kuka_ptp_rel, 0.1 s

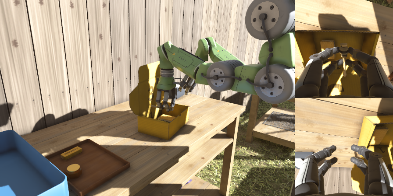R joints 0 -35 70 88 137 126 45, 480 -196 139, 37 1 -93, -2 100 1, 36, tips 18 -26 146, 18 26 146, -18 26 146, -18 -26 146. L joints -23 -15 88 32 49 -132 -17, 481 27 109, 0 0 -100, -2 100 0, 16, tips 18 16 146, 18 -16 146, -18 -8 146, -18 11 146. Torso joints 708. Base. Camera 30 887 480, 51 -80 -32, -84 -54 0

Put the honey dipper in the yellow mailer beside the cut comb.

R: PTP_REL {A1 0.00, A2 -0.67, A3 1.33, A4 -0.80, A5 0.14, A6 -0.23, A7 0.14}
R: GRIP(36.5)
L: PTP_REL {A1 0.03, A2 0.28, A3 -2.79, A4 1.55, A5 -1.04, A6 1.61, A7 -1.07}
L: GRIP(1.1)
SET_torso({t1 -1.9})
